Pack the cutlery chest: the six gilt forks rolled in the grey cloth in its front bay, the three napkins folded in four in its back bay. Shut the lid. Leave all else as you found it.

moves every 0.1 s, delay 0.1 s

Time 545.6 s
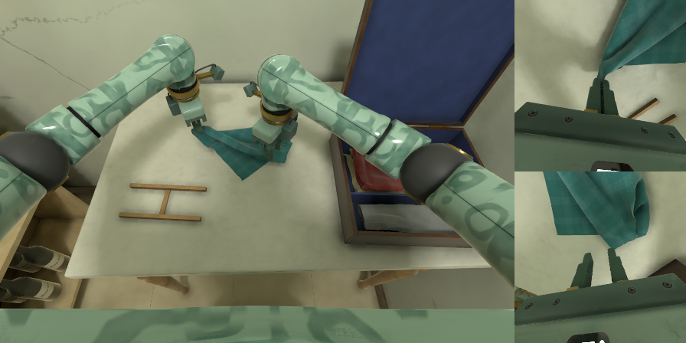C558 R511627341500600500562500579026e567580295 L462627359500600507541506409002e421574296 E500558

R484504497500515500500 L495495500500492499500
R484505497500515500500 L494495500500492499500
R484506496501515500500 L494497500500493500500
R484507496501516500500 L495497500500493500500
R483508496500515501500 L496497500500493499500
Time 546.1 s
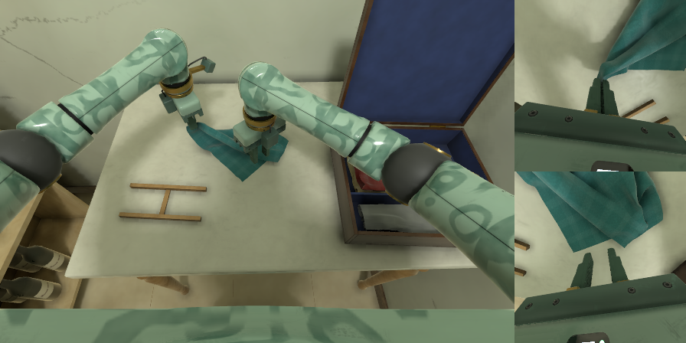C558 R503630339501600500582499558026e560580295 L459625360500600507553506415002e419573296 E500558

R485508497500514500500 L497498500500493499500
R490505498500509500500 L498499500
hold
hold
hold
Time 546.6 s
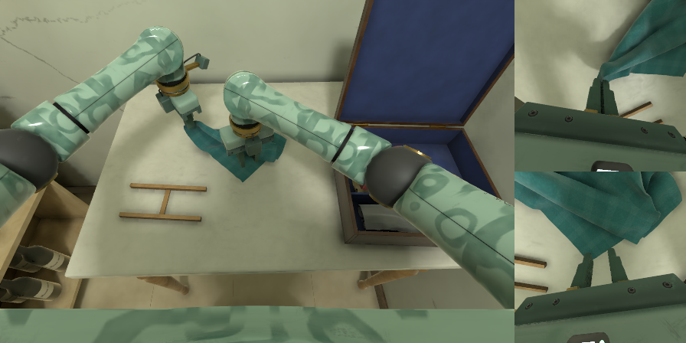C558 R497633338500600500591500541026e554580294 L457625360500600507560505421002e418572296 E500558

hold
R496503496500493500500
R493507492500485500500
R492509491500482500500
R493509492500482500500
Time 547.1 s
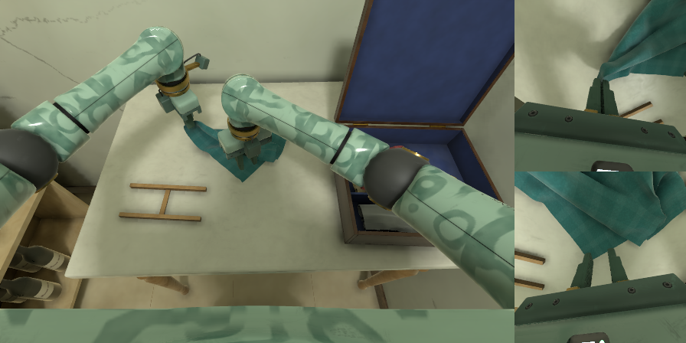C558 R495635336500600500587500550026e554581294 L457625360500600507560505420002e418572296 E500558

R495508495500482500500
R497508497500484500500
R499508498500490500500
R500508499
R500508499
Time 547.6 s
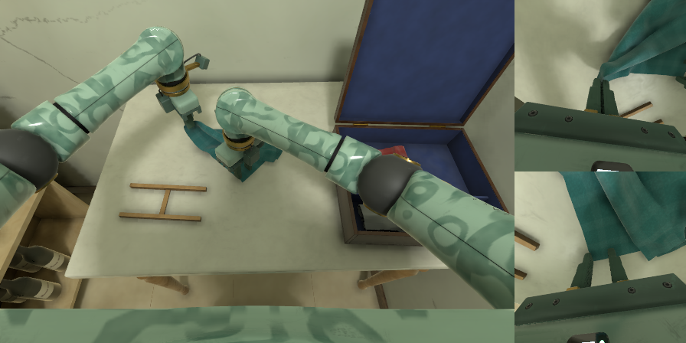C558 R493640334500600500568500573026e552583292 L457625360500600507560505420002e418572296 E500558

R500507499
R500504500
hold
hold
R500502500500500500496
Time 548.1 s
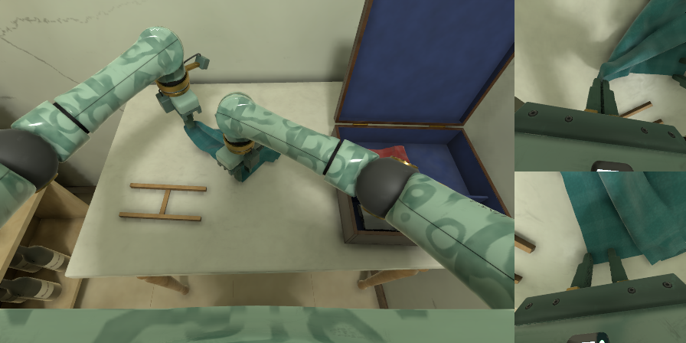C558 R493642334500600500568500573026e551583292 L457624360500600507560505420002e418572296 E500558

hold
R501502500500500500497
hold
hold
hold
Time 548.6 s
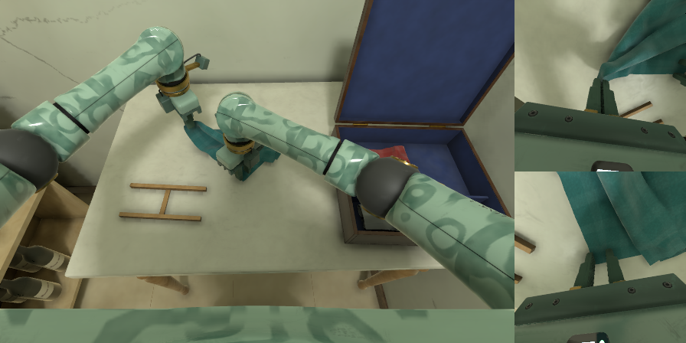C558 R493642334500600500568500573020e551583292 L457625360500600507560505420002e418572296 E500558

R500502500500500500496
hold
R501502499
R501502498
hold
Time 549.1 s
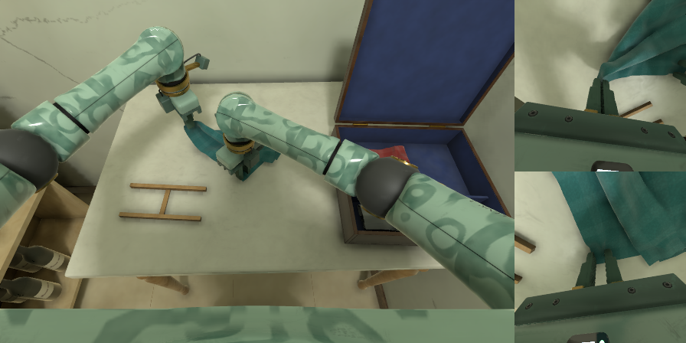C558 R493642334500600500568500573016e551583292 L457625360500600507560505420002e418572296 E500558

hold
R501502498500500500496
R501502499
hold
hold
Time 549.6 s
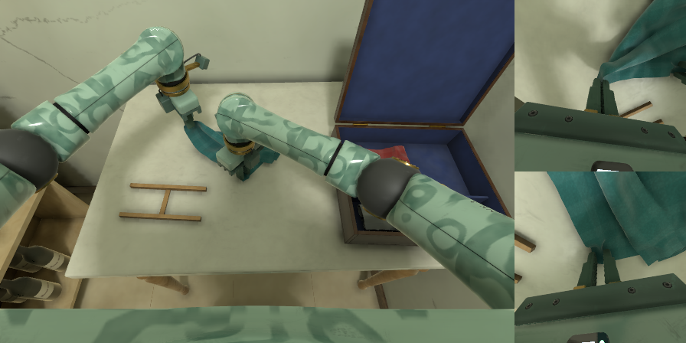C558 R493642334500600500568500573012e552584292 L457625360500600507560505420002e418572296 E500558

hold
R501502500
R501502501500501500497
R501502500500501500497
R501502499500500500497
hold
R500502499500500500497
